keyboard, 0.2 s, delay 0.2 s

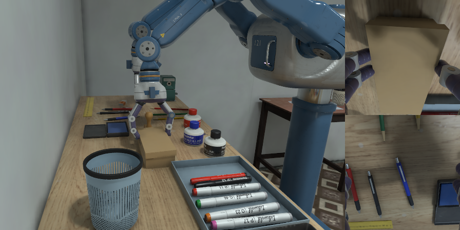R -121 235 992, -1 100 1, 22 1 -98, 126, tips 0 -75 146, 12 74 147, -12 74 147. L -49 281 722, 7 98 -19, 97 -2 24, 74, tips 0 48 146, 12 -43 146, -12 -43 147. Camera 330, 1 30 95, 100 -4 0

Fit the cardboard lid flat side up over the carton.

L> a1 x14
